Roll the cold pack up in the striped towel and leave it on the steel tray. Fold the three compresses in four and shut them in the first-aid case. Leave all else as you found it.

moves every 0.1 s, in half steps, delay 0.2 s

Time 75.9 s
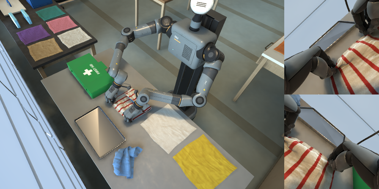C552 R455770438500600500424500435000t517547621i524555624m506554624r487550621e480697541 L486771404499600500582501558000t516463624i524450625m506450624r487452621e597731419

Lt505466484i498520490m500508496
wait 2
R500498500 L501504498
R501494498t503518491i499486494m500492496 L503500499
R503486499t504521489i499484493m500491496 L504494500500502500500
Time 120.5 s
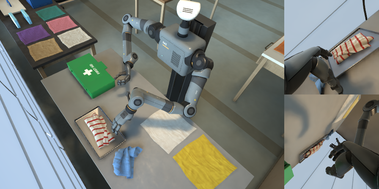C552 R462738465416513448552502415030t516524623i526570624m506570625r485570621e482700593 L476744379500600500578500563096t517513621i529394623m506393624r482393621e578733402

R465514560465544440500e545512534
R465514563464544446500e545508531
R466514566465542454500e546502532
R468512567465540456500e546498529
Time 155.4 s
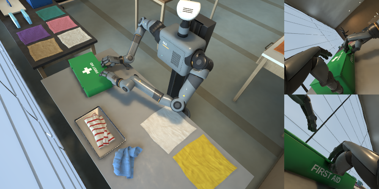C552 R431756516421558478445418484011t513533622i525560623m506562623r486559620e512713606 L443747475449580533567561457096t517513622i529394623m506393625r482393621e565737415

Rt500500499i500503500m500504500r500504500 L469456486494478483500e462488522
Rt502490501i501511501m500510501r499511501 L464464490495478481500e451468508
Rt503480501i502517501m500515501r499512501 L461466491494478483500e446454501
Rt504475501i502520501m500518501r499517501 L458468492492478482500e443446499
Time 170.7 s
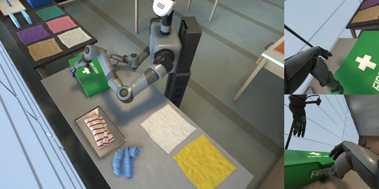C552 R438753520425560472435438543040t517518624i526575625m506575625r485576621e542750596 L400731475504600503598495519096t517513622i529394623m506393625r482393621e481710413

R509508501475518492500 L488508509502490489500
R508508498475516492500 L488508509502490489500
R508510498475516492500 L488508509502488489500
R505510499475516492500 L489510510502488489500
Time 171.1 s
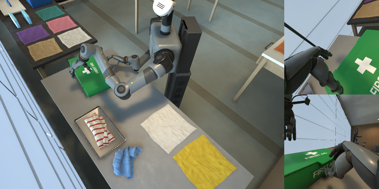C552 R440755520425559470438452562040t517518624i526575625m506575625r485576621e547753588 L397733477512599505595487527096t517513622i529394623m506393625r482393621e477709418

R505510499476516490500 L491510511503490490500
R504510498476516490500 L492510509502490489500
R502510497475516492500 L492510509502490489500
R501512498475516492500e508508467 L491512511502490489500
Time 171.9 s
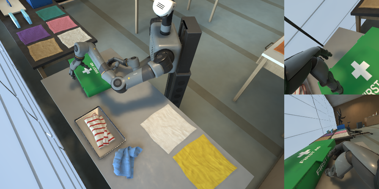C552 R441760519425556466453490588040t517518624i526575625m506575625r485576621e552756573 L394738482526596512587471541096t517513622i529394623m506393625r482393621e472708429

R500514496475516492500e479506497 L497538510506490490500
R499512495476514490500e478506494 L498542511506492490500
R497508494480512491500e488504486 L500540507505492491500
R496506491485510494500e493504480 L501534505504492493500
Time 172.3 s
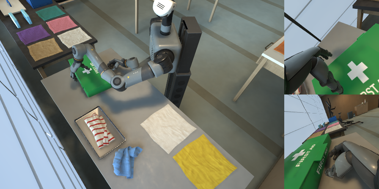C552 R441763518424555464463509592040t517518624i526575625m506575625r485576621e548757571 L394747484533593519581462545096t517513622i529394623m506393625r482393621e471710433

R485502486e484504479 L501526505503494495500
R475500483e465506489 L501522505502496497500
R476500486500500500500e461506500 L500514504501498498500
R483500490e467504504 L499508502501498498500
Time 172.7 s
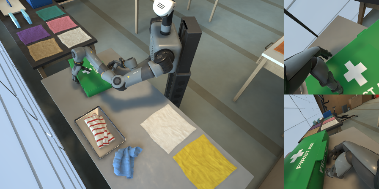C552 R438764515424554464467514593040t517518624i526575625m506575625r485576621e544758568 L394752485535591522578459547096t517513622i529394623m506393625r482393621e472711435

Re484502504
L500500500
hold
R500500500
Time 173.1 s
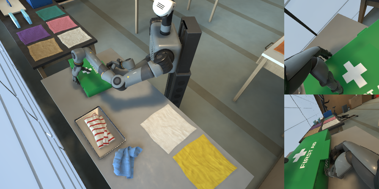C552 R436764514424554464467514593040t517518624i526575625m506575625r485576621e540759568 L394753485536591522577458548096t517513622i529394623m506393625r482393621e472712436

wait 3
R498500496 L503500502
R493500496 L505500503
R491498495 L507500504
R490498494t501500500 L505500503
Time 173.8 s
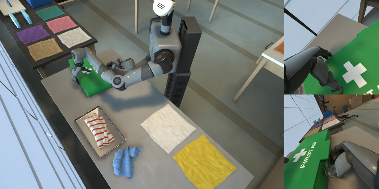C552 R436764513424554464467514593040t516518624i526575625m506575625r485576621e539759568 L394753486536591522577458548096t517513622i529394623m506393625r482393621e472712436

R488500493 L503500502
R486500492t503500500 L503502502
Rt504500501 Lm500502500
Rt505500501 Li500504501
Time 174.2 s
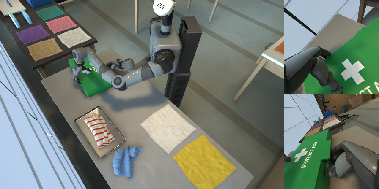C552 R434763512424554464466515593040t514519623i526575625m506575625r485576621e538759567 L395753486535591522577458548096t517513622i529391622m506390624r482392621e472712435

Rt506499501 L505502503i499505502m500504501
Li499506502m500505501
Rt506499500 Li499507503
R491500495t507499500 L505502503i499508503m500507502r500503501
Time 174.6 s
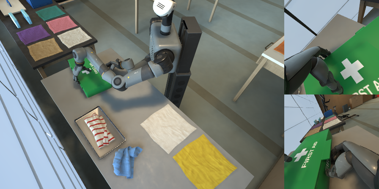C552 R434764512425555464466515593040t515519624i526575625m506575625r485576621e538759567 L395753486535591522577459548096t517513622i530390622m506389624r482391621e472713435

R486500492 Li499509503m500507502
R484500491t507499501 Li499510503m500508502r500504501
R484500491t508499501 Li499511504m500509502
R484500491 Li499512504m500510502r500505501
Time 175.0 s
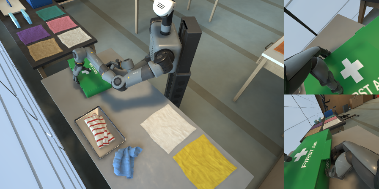C552 R433764512425555463465514593040t514519623i526575625m506575625r485576621e537759566 L395753486535591522577459548096t517513622i530390622m506389624r482391620e472712435

R484500491t509499501 Li499513504m500511502
Rt510499501 Li499514505m500512502r501506501
R483500493 Li498515505
Li498516505m500513502r501507502
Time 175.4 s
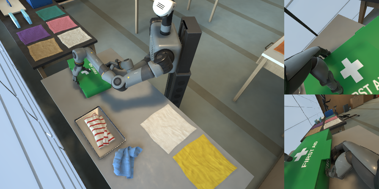C552 R433764511425555463465515593040t515519623i526575625m506575625r485576621e537759566 L395753485534591522578459548096t517513622i530389621m506389624r482391620e472712435

R483500493t511498502 Li498517505m500514502
Li498518505
R483500493t512498502 Li498518505m500515502r501507502
Li498519505m500516502r501508503
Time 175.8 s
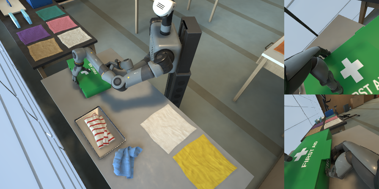C552 R432763511425555463465515592039t515520624i526575625m506575625r485576621e536759566 L394752485534592522578460548096t517513622i530390622m506389624r482391620e472712435

R484502491t513497501 Li498520505
R483502490 Li498519505m500517502r501508503
Rt513496500 Lr501509502
R483500493t514496500 Lm500518502
Lm500519502
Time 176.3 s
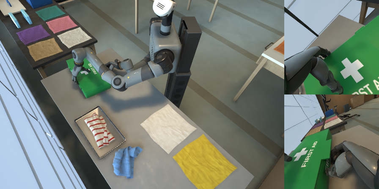C552 R432764511425555463465515592039t515520624i526575625m506575625r485576621e536759566 L394752484533592521578461549096t517513622i529390622m506390624r482392621e472712435

Rt514496501
Lm500519502r501509503
Rt514495501 Lm500520502
Lm500520503
R484498491t514495501 Lm500521503r501510502
hold
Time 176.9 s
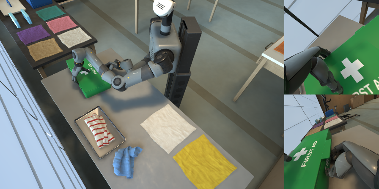C552 R432764511425555463465514592039t516520623i526575625m506575625r485576621e536759566 L394752484533592521578461549096t517513622i529390622m506390624r482393621e472712435

R484498491 L519506518504502493500m500522502
Rt514494501
Lm500523502
L518506520
Rt514493501 Lm500523502
Lm500524502
Lr501510503
R484498491
Lm500525502
Rt514493501
hold
Lm500526502
hold
Rt514493502
Lm500526502
Lm500527502
Rt514492501
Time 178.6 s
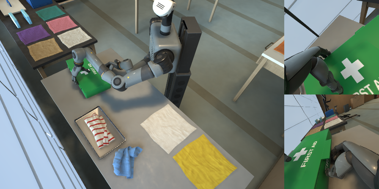C552 R432764511425555463464514592040t516519624i526575625m506575625r485576621e536759566 L393752484533592520578461549096t517513622i529391622m506391624r482393621e472712435

Lr501509502
Rt514492500
L520508521m500528501
L520510521
L520512521
Rt514494501 L522514522
R484498491 L522512522m500528501
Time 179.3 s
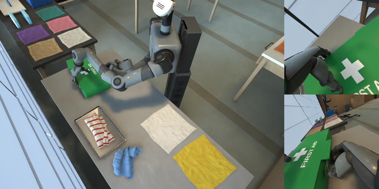C552 R432764511425555463464514592041t516517623i526575625m506575625r485576621e536759566 L393753484533592520578461549096t517513622i529392622m506392624r482393621e472712435

hold
Rt514495501
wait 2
Lm500529501
R483498490501506503500t515496501
R481498489502506504500 Lr501508501
